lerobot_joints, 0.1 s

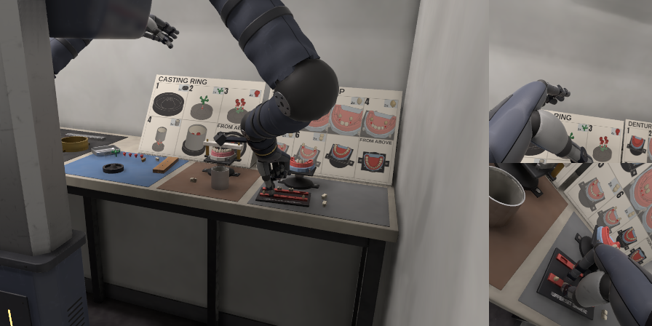R joints -22 42 -21 107 -9 -48 47, 355 -336 24, -1 -19 -98, 100 -4 0, 0, tips 15 39 124, 16 54 126, 7 44 68, -10 40 61, -21 40 55. L joints 16 13 -21 122 16 -56 60, 561 36 395, 39 -74 -55, -92 -26 -29, 96, tips 15 12 123, 21 -106 124, 4 -106 125, -13 -107 122, -28 -104 102. Torso joints 929. Base. Camera -594 -497 410, 92 23 -31, 25 -97 3
{"right_j1.pos": -21.5, "right_j2.pos": 41.7, "right_j3.pos": -21.0, "right_j4.pos": 107.5, "right_j5.pos": -8.5, "right_j6.pos": -47.9, "right_j7.pos": 47.3, "right_grip.pos": 0, "right_thumb_x.pos": 15.2, "right_thumb_y.pos": 39.2, "right_thumb_z.pos": 124.0, "right_index_x.pos": 16.2, "right_index_y.pos": 54.1, "right_index_z.pos": 126.2, "right_middle_x.pos": 6.6, "right_middle_y.pos": 43.6, "right_middle_z.pos": 67.8, "right_ring_x.pos": -9.9, "right_ring_y.pos": 40.1, "right_ring_z.pos": 61.0, "right_little_x.pos": -21.0, "right_little_y.pos": 40.4, "right_little_z.pos": 54.8, "left_j1.pos": 16.4, "left_j2.pos": 12.7, "left_j3.pos": -21.2, "left_j4.pos": 121.7, "left_j5.pos": 15.6, "left_j6.pos": -56.3, "left_j7.pos": 60.1, "left_grip.pos": 100, "left_thumb_x.pos": 15.0, "left_thumb_y.pos": 12.0, "left_thumb_z.pos": 123.1, "left_index_x.pos": 21.1, "left_index_y.pos": -105.6, "left_index_z.pos": 124.2, "left_middle_x.pos": 4.0, "left_middle_y.pos": -106.2, "left_middle_z.pos": 125.3, "left_ring_x.pos": -12.6, "left_ring_y.pos": -106.9, "left_ring_z.pos": 121.5, "left_little_x.pos": -28.1, "left_little_y.pos": -104.4, "left_little_z.pos": 102.2, "t1.pos": 929.0, "forward.pos": 0.0, "left.pos": 0.0, "turn_left.pos": 0.0}

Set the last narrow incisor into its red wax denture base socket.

{"right_j1.pos": -21.6, "right_j2.pos": 41.7, "right_j3.pos": -21.1, "right_j4.pos": 107.3, "right_j5.pos": -8.5, "right_j6.pos": -47.8, "right_j7.pos": 47.3, "right_grip.pos": 0, "right_thumb_x.pos": 15.9, "right_thumb_y.pos": 43.6, "right_thumb_z.pos": 122.7, "right_index_x.pos": 17.8, "right_index_y.pos": 45.9, "right_index_z.pos": 123.1, "right_middle_x.pos": 6.6, "right_middle_y.pos": 44.6, "right_middle_z.pos": 66.6, "right_ring_x.pos": -10.0, "right_ring_y.pos": 40.6, "right_ring_z.pos": 60.1, "right_little_x.pos": -20.7, "right_little_y.pos": 40.6, "right_little_z.pos": 54.0, "left_j1.pos": 16.4, "left_j2.pos": 12.6, "left_j3.pos": -21.2, "left_j4.pos": 121.7, "left_j5.pos": 15.5, "left_j6.pos": -56.4, "left_j7.pos": 60.2, "left_grip.pos": 100, "left_thumb_x.pos": 15.0, "left_thumb_y.pos": 12.0, "left_thumb_z.pos": 123.1, "left_index_x.pos": 21.1, "left_index_y.pos": -105.6, "left_index_z.pos": 124.2, "left_middle_x.pos": 4.0, "left_middle_y.pos": -106.2, "left_middle_z.pos": 125.3, "left_ring_x.pos": -12.6, "left_ring_y.pos": -106.9, "left_ring_z.pos": 121.5, "left_little_x.pos": -28.1, "left_little_y.pos": -104.4, "left_little_z.pos": 102.2, "t1.pos": 928.9, "forward.pos": -0.1, "left.pos": 0.0, "turn_left.pos": 0.0}
